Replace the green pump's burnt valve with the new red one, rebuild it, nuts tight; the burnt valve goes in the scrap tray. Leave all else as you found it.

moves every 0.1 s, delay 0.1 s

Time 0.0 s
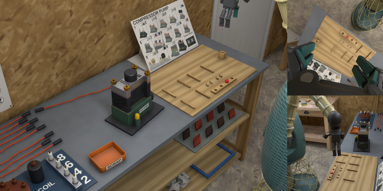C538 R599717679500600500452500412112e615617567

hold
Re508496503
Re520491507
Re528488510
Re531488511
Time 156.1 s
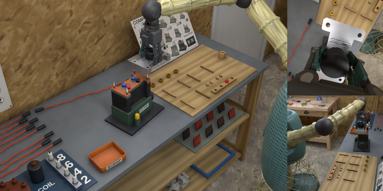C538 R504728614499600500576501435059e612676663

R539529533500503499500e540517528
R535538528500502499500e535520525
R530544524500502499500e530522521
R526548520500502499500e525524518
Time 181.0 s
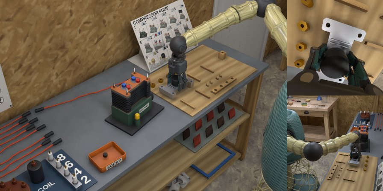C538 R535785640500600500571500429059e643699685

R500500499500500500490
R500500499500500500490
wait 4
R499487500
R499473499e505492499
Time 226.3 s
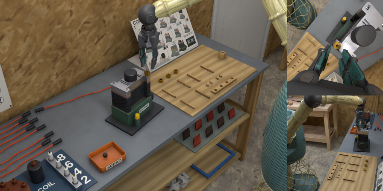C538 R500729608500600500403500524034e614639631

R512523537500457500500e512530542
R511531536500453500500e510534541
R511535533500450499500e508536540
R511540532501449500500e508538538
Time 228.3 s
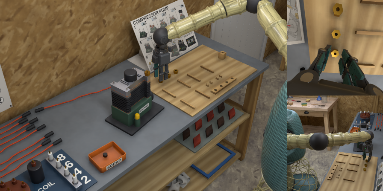C538 R515784657500600500551500414034e629690678

R500507500501500500500
R500503500501500500465
hold
hold
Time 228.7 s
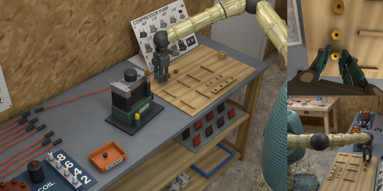C538 R515787657500600500551500414030e628691678

hold
hold
hold
R500487499
R498474497500498500500e504493499
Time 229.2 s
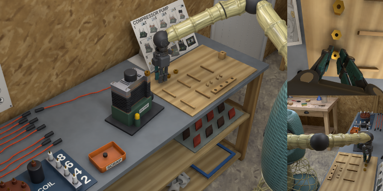C538 R515787657500600500551500414022e628691678

R493466490500490500500
R488466484500480499500
R481461476500469499500e485489489
R477455470500462500500e481491488
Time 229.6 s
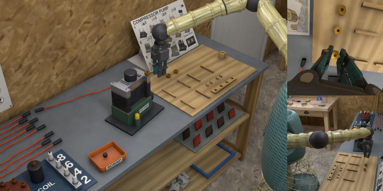C538 R512774654500600500564500423022e627687676

R476453467500460500500e479488485
R476453467500459500500e477488484
R475453467500459500500e476490483
R475454467500458500500e474491481
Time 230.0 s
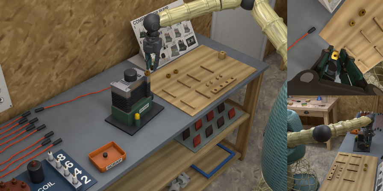C538 R502754640500600500596500474022e618682670

R474455466500455500500e473492479
R473457465500454500500e471492477
R472462462500458500500e468493474
R470468460500464500500e465495471
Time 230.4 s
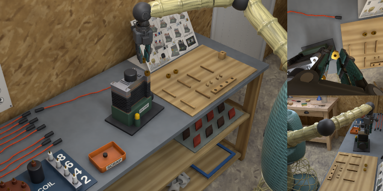C538 R491734625500600500592500540022e606678661

R467478457500465500500e462499469
R464487454500463500500e460503466
R463497451500460500500e458508464
R463502451500459500500e460511462
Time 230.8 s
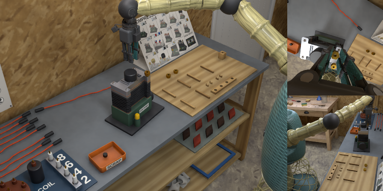C538 R477723606500600500556500583022e590677647

R467504457500462501500e465511465
R473505464500469501500e473511471
R483510477500480501500
R491515488500490501500
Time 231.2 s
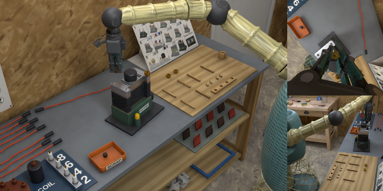C538 R463724587501600500503500600022e574682631

R497517496
R499517499
R500511500500500500500
hold
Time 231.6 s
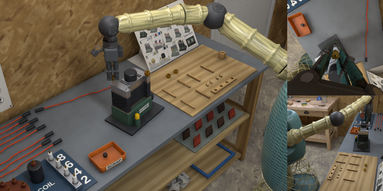C538 R460731584500600500494500600022e571685630

hold
hold
hold
hold
R501503500
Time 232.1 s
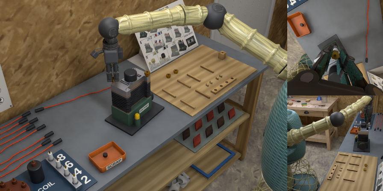C538 R460732584500600500494500600022e571685630

R501506500
R500507500
R500506500500502500500
R500504500500514500500e500503502
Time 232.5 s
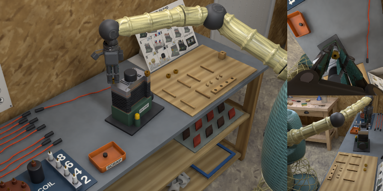C538 R460735584500600500495500600022e571686630

R500503500500529500500e501497499
R500503500500541500500
R500503500500548500500
R500503500500552500500
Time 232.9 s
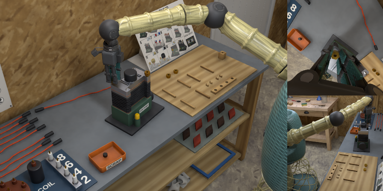C538 R460735584500600500541500591022e572684630

R500503500500553500500
R500503500501553500500e502489494
R500503500501552500500
R500503500500552500500
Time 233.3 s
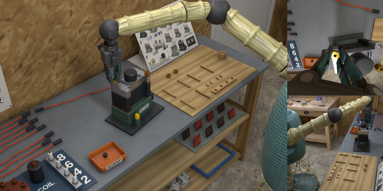C538 R460735584500600500594500534022e573678627

R500503500500553500500e501489492
R500503500501553500500
R500503500500553500500e502488491
R500503500500553500500
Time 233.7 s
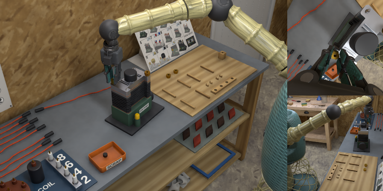C538 R460735584500600500590500457022e574672623

R500503500500554500500e502486488
R500502500501555500500
R500502500501555499500e501487486
R500502500500555500500
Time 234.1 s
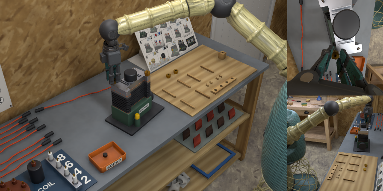C538 R460735584500600500530500405022e576666618

R500502500500555500500
R500502500500555500500e500486481
R500502500501555500500
R500502500501555500500e500488480
